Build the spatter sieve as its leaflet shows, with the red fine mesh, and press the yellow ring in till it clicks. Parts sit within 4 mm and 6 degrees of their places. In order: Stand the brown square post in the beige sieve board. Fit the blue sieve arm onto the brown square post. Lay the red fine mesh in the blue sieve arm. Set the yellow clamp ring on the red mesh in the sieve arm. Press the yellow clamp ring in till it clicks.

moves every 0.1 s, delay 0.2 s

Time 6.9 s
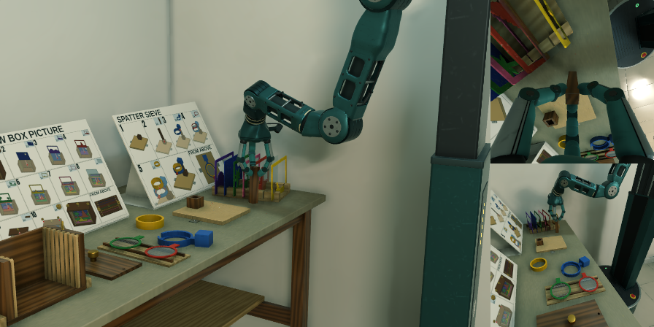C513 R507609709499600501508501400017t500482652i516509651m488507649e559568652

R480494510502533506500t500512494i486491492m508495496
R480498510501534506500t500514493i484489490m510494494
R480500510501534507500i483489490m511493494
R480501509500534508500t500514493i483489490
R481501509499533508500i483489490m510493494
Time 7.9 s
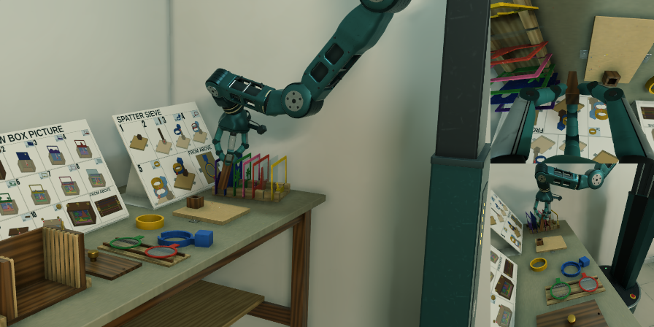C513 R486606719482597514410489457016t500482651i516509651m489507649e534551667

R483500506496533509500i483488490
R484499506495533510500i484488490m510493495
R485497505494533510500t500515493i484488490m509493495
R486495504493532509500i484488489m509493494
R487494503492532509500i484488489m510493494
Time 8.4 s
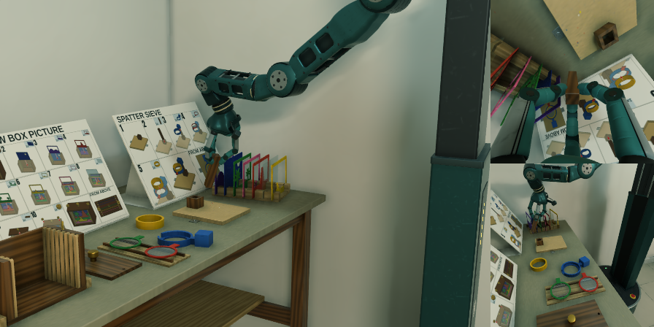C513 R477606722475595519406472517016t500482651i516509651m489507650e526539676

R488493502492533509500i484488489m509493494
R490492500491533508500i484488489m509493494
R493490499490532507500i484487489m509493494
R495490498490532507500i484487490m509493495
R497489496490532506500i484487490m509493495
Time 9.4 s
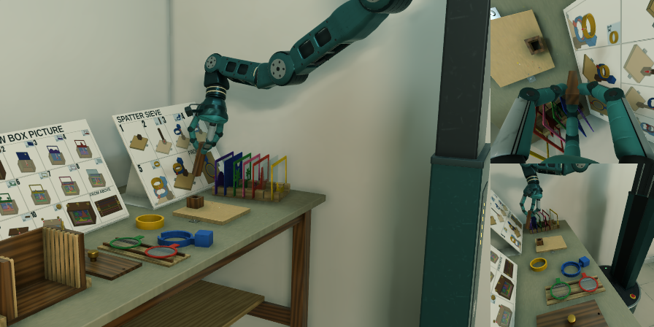C513 R470596720477596518493480598016t500483651i516509651m489507650e532538682

R522491492489533499500i484487490m509493495
R525493492490533498500i484486489m509493495
R528495492490533496500i484486489m509493494
R530497491491533495500i484486489m509493494
R532500492492532494500i484486489m509493494
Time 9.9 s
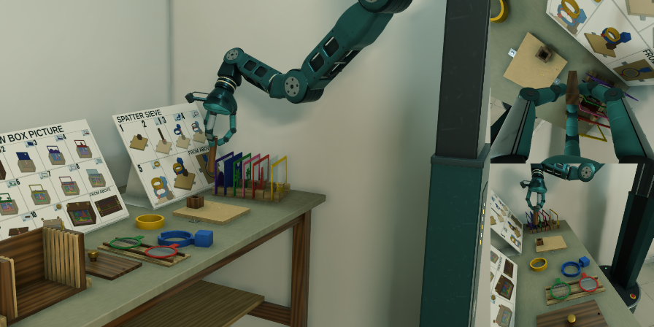C513 R481591716487599510551498586016t500483651i516509651m489507650e542550678

R532503492493530494500i484486489m508493495
R526506494494523495500t500513494i487488492m505495497
R518508496496514496500t500511495i490489494m502497499
R509506498499507498500i490489494m502497499
Ri490489493m502497498
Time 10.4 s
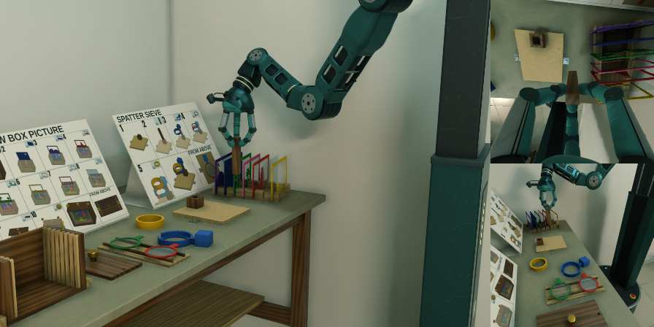C513 R497592712499600500586501551016t500483651i516509651m488507650e552558672

Ri489489493m503496498
Ri489489493m503496498
Ri489489493m503497499 B501500501
Ri489489493m503497499 B507500511
Ri489489493m503496498 B519500528
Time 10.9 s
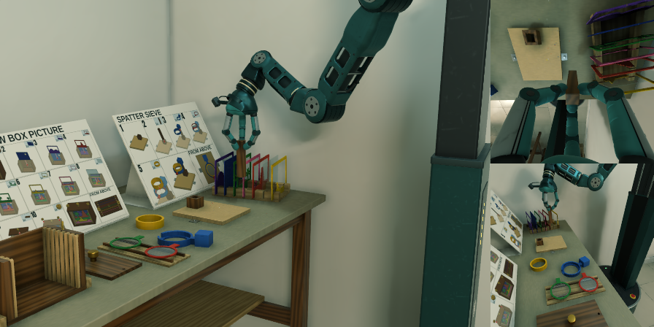C513 R498593712500600500588500548017t500482652i516509651m488507650e552559671

R497501500i489489493m503496498 B530501546
R494503500i489489493m503496498 B535502554
Ri489489493m503497498 B533502550
Ri489489493m502497498 B524501534
R504498499500500500500i489489493m502497498 B511500514
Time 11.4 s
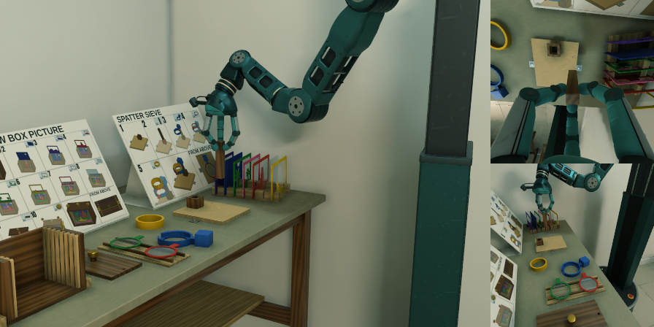C513 R475594702500600500581500559017t500482652i516509651m488507650e533559669

R508496500i489489493m502497499
Ri489489493m502497499
Ri489489493m502497499
Ri489489493m503496499
Ri489489493m503496499
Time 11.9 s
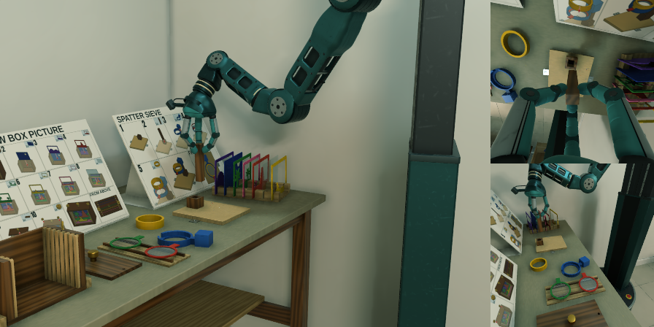C513 R470593698500600500578500562017t500482652i516509651m488507650e529559668

Ri489489493m502496498
Ri489489493m502496498
Ri489489493m502497498
Rt500511494i489489493m502497499
Ri489489493m502497499
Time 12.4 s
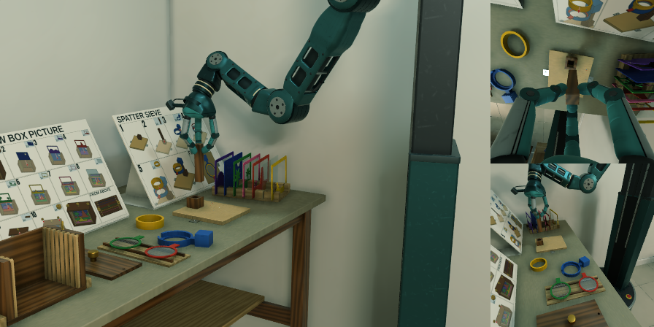C513 R469593698500600500578500562017t500482652i516509651m488507650e529559668

R495504500500504500500i489489493m502497499
R490509500500510500500i489489493m502496499
R490514500500512500500i489489493m502496499
R494517500500510500500i489488493m502496499
R497514500500506500500t500512494i489488492m503496498
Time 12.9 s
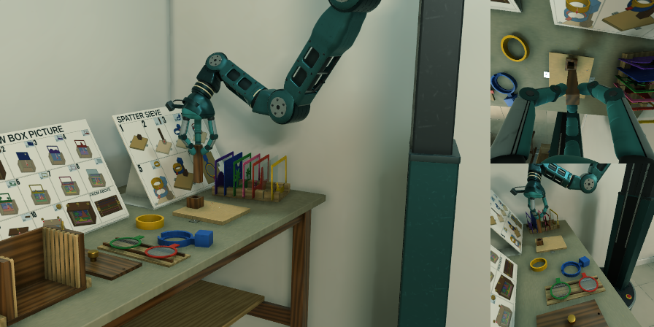C513 R467595698500600500582500557017t500482651i516509651m488507650e529559668

R499507500i489488492m503496498
Ri489488492m503496498
Ri490488493m502497498
Ri490488493m502497498
R500503500500501500500i490488493m502497499
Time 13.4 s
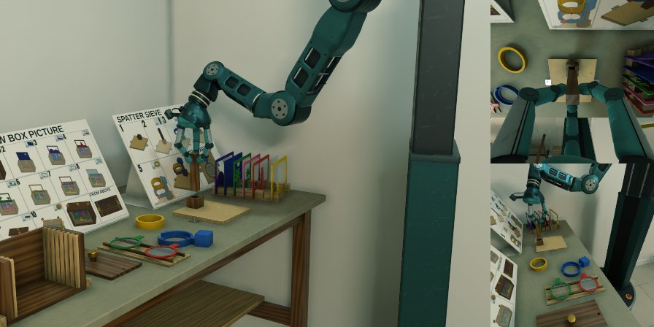C513 R465601698500600500587500549017t500483651i516509651m488507650e529560666

R500509500i490488493m502497499
R500512500500501500500i490488493m502496499
R500511500i490488493m502496499
R500510500i490488493m502496499
R500510500i490488493m502496498
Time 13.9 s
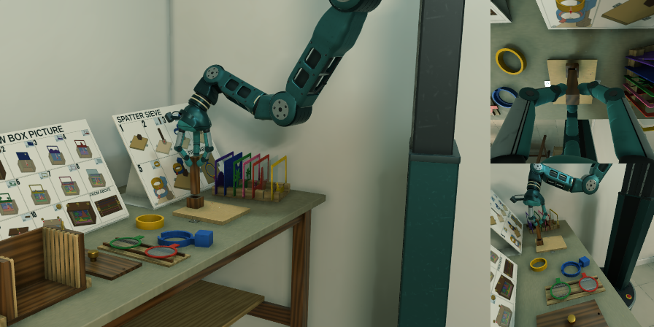C513 R465604698500600500588500548017t500483651i516509651m488507650e530560666

R500511500i490488493m502496498
R500512500i490488493m502496498
R500513500i490488493m502496499
R500511500i490488493m502496499
R500507500i490488493m502496499
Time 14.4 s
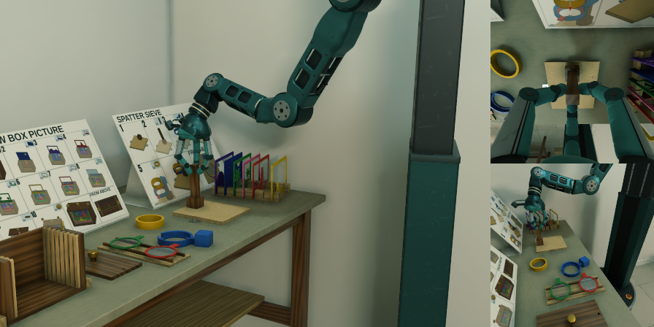C513 R465610699500600500588500548017t500483651i516509651m488507650e531561665

Ri490488493m502496498
Ri490488493m502496498
R500500500i490488493m502496498
Ri490488493m502496499
Rt500508497i492492495m499498500
Rt500490504i508500503m484507506
Rt500461507i532516507m466519507
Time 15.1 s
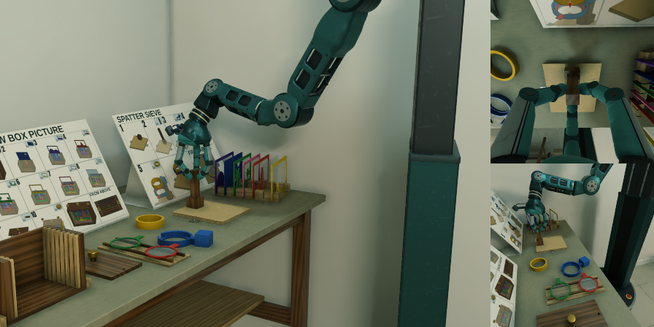C513 R465613699500600500588500548017t500483651i516509651m487507651e531561665

Rt500447504i547526505m454526505
Rt500451498i540523500m461522499
Rt500469495i531518494m469518494
Rt500484496
Rt500494498
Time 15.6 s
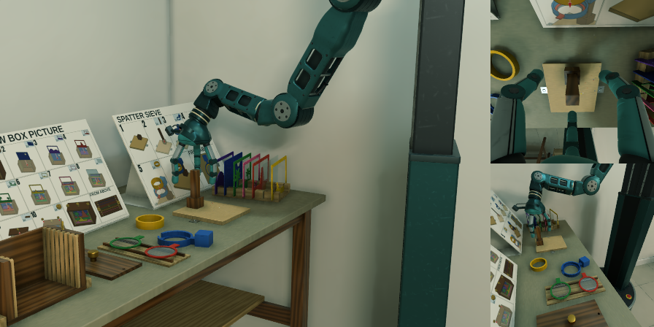C513 R465613699500600500588500548124t500426656i560534657m441534657e531561665

Rt500497499
hold
R499500496500498500500t500509500i497498500m503498500
R495500488500493500500t500513500i492495500m508495500
R491501477500486500500i490494500m510494500
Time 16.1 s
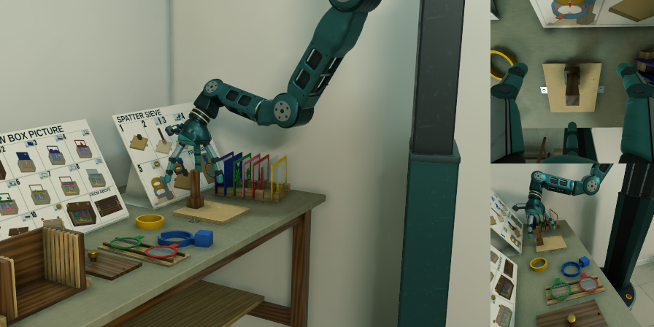C513 R465613698500600500588500548148t500415653i573542653m427542653e531561665

R487501465500479500500t500507499i491495499m509495499
R487501456500475500500t500505499i491495499m509495499
R491501451500473500500t500505500i491495500m509495500
R496501450500474500500t500505500i491495500m504497500
R500501450499475500500t500507500i495497500m505497500
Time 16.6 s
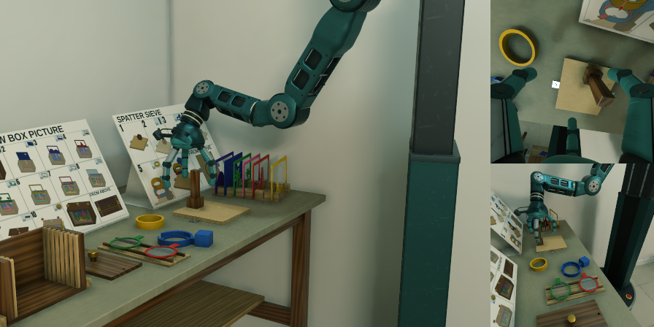C513 R460613685500600500571500571121t500431652i559534652m441534652e528561661

R503503450499476500500t500508500i497498500m504498500
R504506450499475500500t500500501i495497500m506496500
R504510452499475500500t500497500i499499500m501499500
R505516457499476500500t500502500m501500500
R504519466500480500500i496498500m505497500
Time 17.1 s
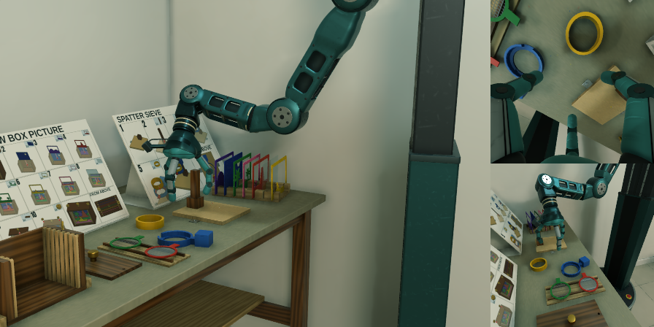C513 R460615658500600501531499595102t500439653i550529652m449529652e527563651

R502518479500487500500t500511499i487493499m514492499
R501514490499493500500t500502500i501501500m499501500
R501507497t500499500
R500502500
R500500500
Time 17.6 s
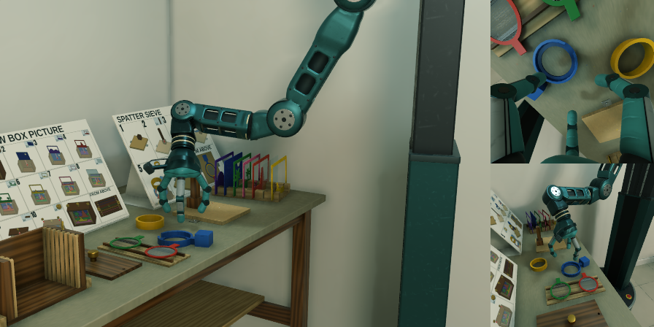C513 R462624642500600500500500600085t500445652i543525652m458525652e526563646

hold
hold
hold
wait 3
R496496492500494500500
R493491483500486500500
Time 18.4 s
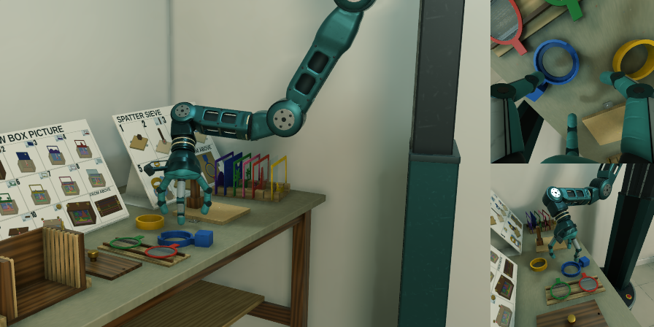C513 R462624642500600500500500600099t500442653i550529652m450529652e526563646

R490489476500479500500
R490491475500475500500
R493496482500472500500
R497502491500473500500
R499507496500480500500
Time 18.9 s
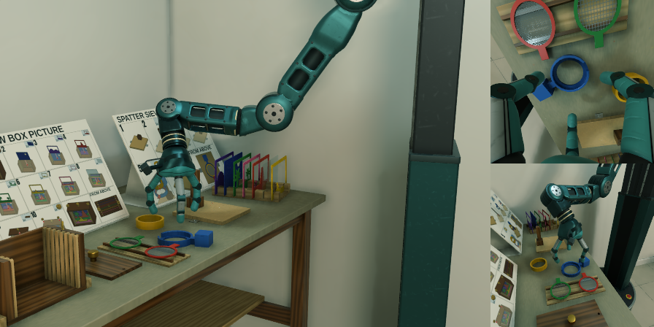C513 R457620632500600500462500593099t500442653i550529652m450529652e516558642

R500510498500487500500
R501507500
hold
R500500500500500500500
hold
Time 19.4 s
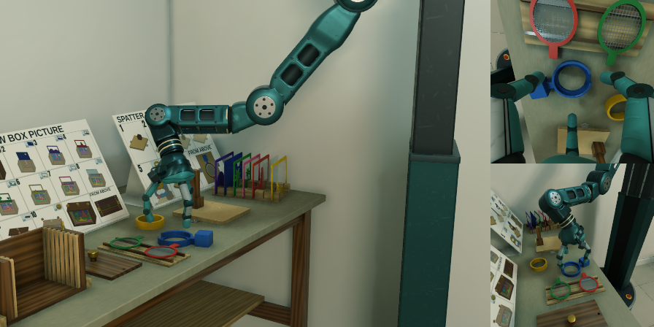C513 R457623631500600500443500582099t500442653i550529652m450529652e512555641

hold
R500511501
R500521501500501499500
R500523500
R500520500
R500517500
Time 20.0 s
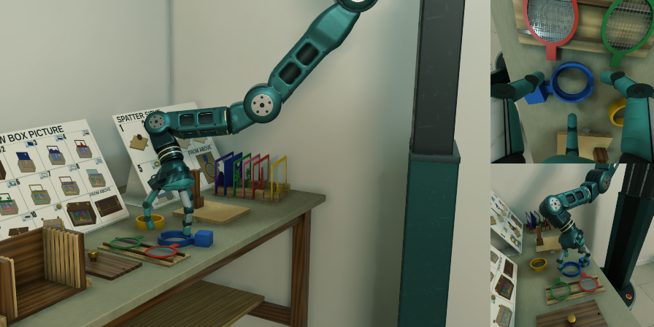C513 R457630631501600500444501583099t500442653i550529652m450529652e510553641

R500513500
R500507500
hold
hold
hold
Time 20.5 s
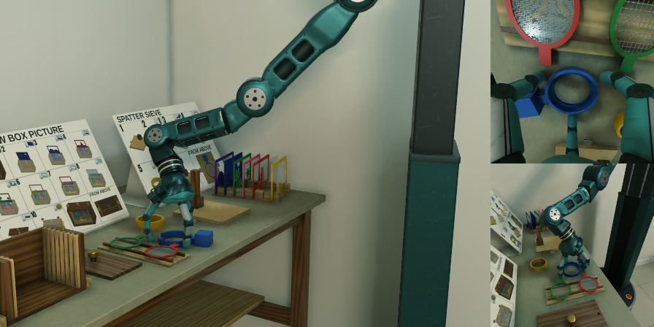C513 R457636631501600500444500583099t500442653i550529652m450529652e507550641

Rt500503500i498499500m503499500
Rt500509500i493496500m507496500
Rt500512500i490494500m510494500
Rt500510500i490494500m509495500
Rt500505499i492496499m508495499
Rt500513497i482490496m519489496
Rt500522495i472484492m529483492
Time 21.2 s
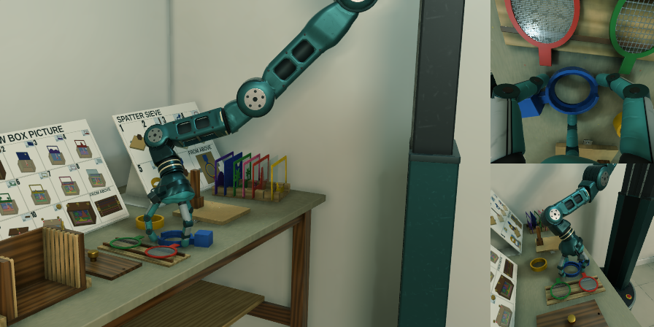C513 R457636631501600500444500583082t500451652i543525652m457525652e507550641

Rt500522495i472484492m529483492
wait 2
R500498500
R499489501500498501500
R497479504500495502500
R490477512501485503500
R484480520502475505500
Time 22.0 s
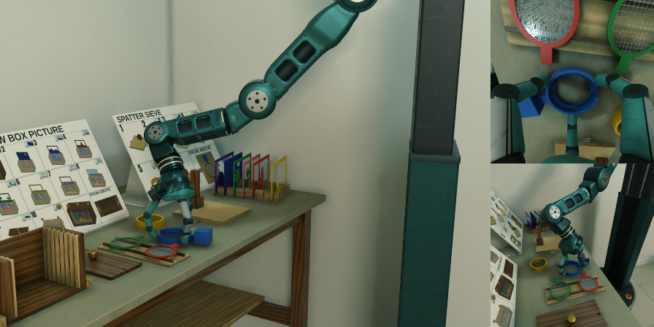C513 R457631631499600500441499581081t500452652i542524652m457525652e509553641

R480485525503469506500
R481489526504467506500
R482491526504466506500
R485492527505466505500
R487492527506466504500
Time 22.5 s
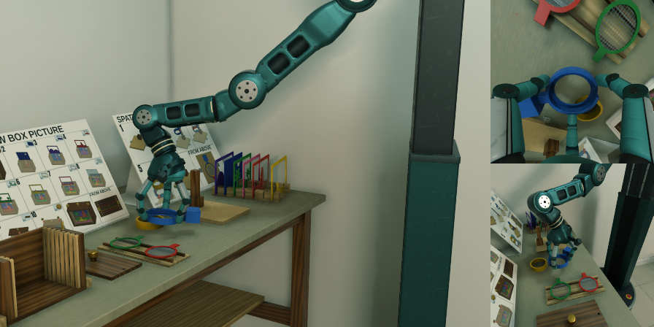C513 R448624643489599502411489544081t500452652i542524652m457525652e502546643

R488491526507466504500
R491490527507466504500
R496489527508466503500
R501486527508466501500
R506483528508467500500
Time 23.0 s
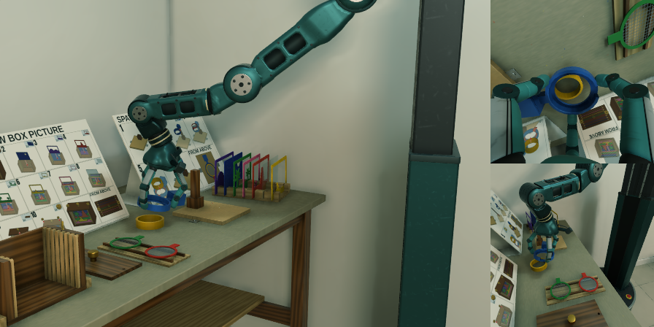C513 R441619659479598503405480476081t500452652i542524652m457525652e501544645

R513480528507466499500
R519477527507466497500
R526475527507466495500
R531474526506467494500
R537475524505467493500
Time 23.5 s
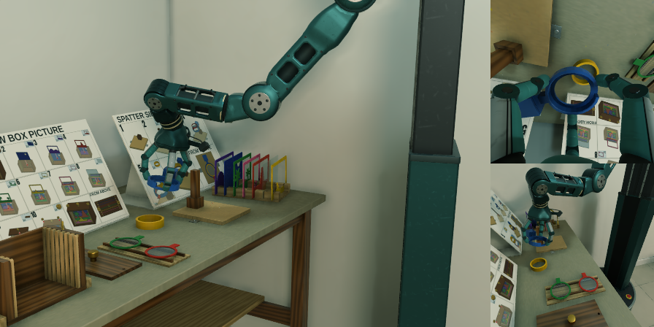C513 R448609672480598502433488427081t500452652i542524652m457525652e511553646

R540476523504466492500
R540482521503466492500
R539488518502466492500
R535497514502467493500
R530505511501469494500
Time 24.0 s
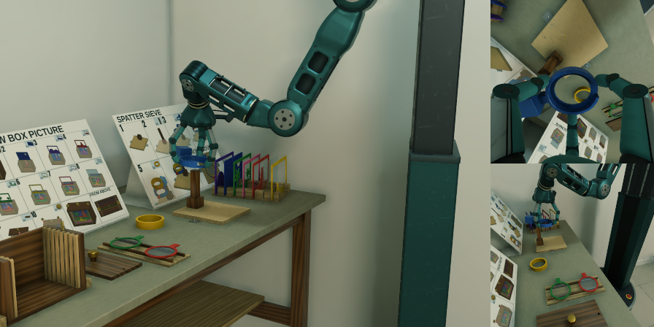C513 R468597684492600501487500401081t500452652i542524652m457525652e527563648

R522511507500477496500
R514514504500486498500
R506510501500493499500
hold
hold
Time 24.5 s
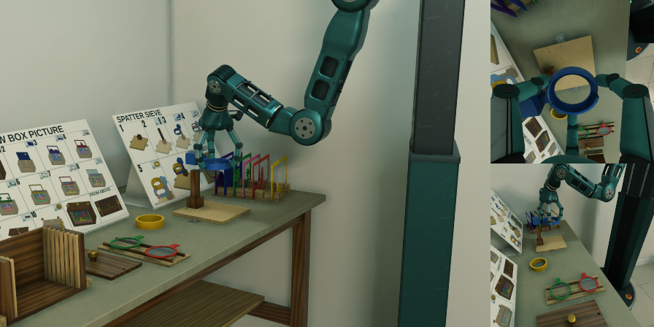C513 R481601689499600500529500404081t500452652i542524652m457525652e541569648

hold
R501506501501499500500
R502512502501498500500
R501513501501498500500
R500511500
R500513500
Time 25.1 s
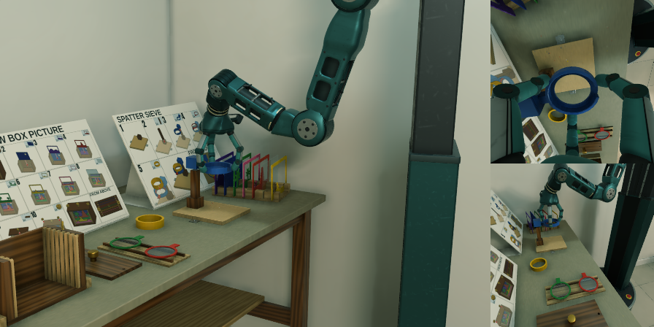C513 R481605689500600501532501405081t500452652i542524652m457525652e544569647

R500514500
R500513500
R500511500
R500506500
R500502500
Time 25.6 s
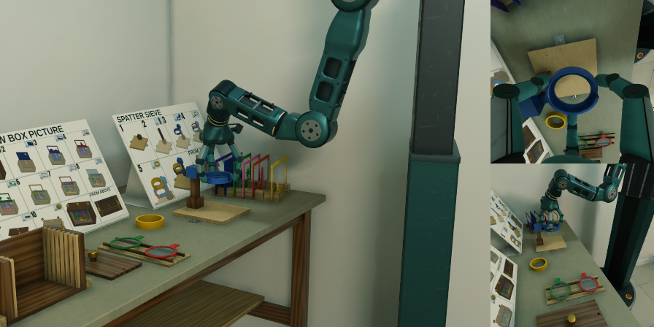C513 R481612689500600501532501405081t500452652i542524652m457525652e545570646

hold
hold
R500500500t500511499i486492498m515491498
Rt500499500i500500501m500500501
R500499500i501500500m499500500
R500498500t500499500i501501500m499501500
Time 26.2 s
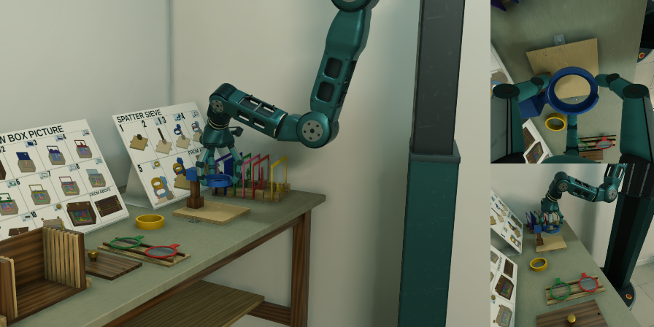C513 R481613689500600501532501405082t500451652i543525652m457525652e546570646

R500494500t500499500i501501500m499501500
R500489500t500498500i502501500m498501500
R500484500t500491500i506504500m494504500
R499481500t500493500m495503500
R499482500
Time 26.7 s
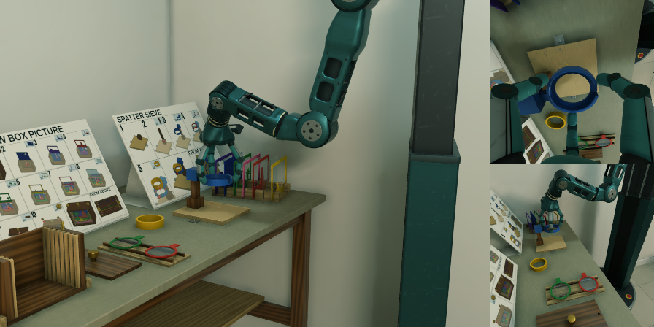C513 R481610689500600501532501405087t500449652i545526653m454526653e545570646

R500486500
R501492500
hold
R500500500
hold
